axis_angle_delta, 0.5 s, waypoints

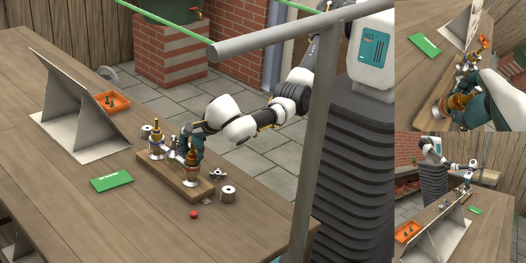R 588 -240 122, 0 0 -100, -8 -100 0, 30, tips 14 24 124, 24 69 126, 6 69 125, -10 43 56, -22 41 51. Base. Camera 1464 645 949, -61 -60 -51, -71 70 2

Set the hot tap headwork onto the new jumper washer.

position: 0.0 0.0 0.0; rotation: 0.01 0.01 -1.00 6.0; gripper: 4.0; thumb: 0.1 -0.4 0.0; index: 0.0 0.5 0.0; middle: 0.0 0.4 0.0; ring: 0.0 -0.2 0.2; little: 0.0 -0.1 0.2
base: 0.0 0.0 0.0
